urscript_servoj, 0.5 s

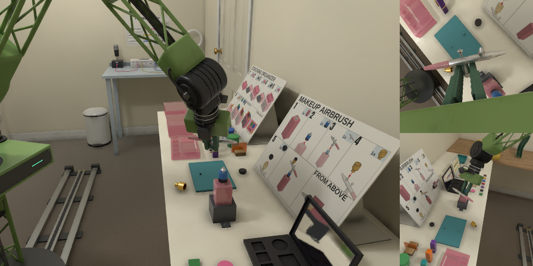R joints 1 36 101 38 50 65, 854 97 157, 1 47 -88, 100 -5 -1, 15. Torso joints 566. Base. Camera 1017 -663 515, -24 90 -37, 97 25 0
servoj([0.0223, 0.6328, 1.7615, 0.6697, 0.8689, 1.1282])
rq_move(218)
set_torso([0.566])
set_base([0.000, 0.000, 0.0000])

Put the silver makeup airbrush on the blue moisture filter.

servoj([0.1484, 0.6718, 1.9352, 1.3926, 1.0463, 0.7378])
rq_move(255)
set_base([0.000, 0.000, 0.0003])
